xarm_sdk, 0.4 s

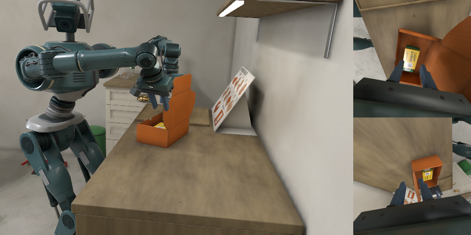R 598 -192 187, -1 52 -85, -100 -1 1, 34. L 518 29 149, 0 -9 -100, 100 2 0, 42. Base. Camera 1063 -1116 449, -38 88 -28, 91 41 5
right.set_servo_cartesian([597.6, -191.8, 186.9, 179.6, 31.6, -89.8])
right.set_gripper_position(264)
left.set_servo_cartesian([517.6, 29.3, 149.4, 180.0, 5.0, 91.0])
left.set_gripper_position(323)
base.move(0.0, 0.0, 0.0)

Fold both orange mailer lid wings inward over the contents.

right.set_servo_cartesian([597.8, -190.8, 187.1, 179.3, 31.5, -90.0])
left.set_servo_cartesian([528.0, 137.0, 191.2, 180.4, 19.3, 91.1])
left.set_gripper_position(261)
base.move(0.0, -0.2, 0.0)
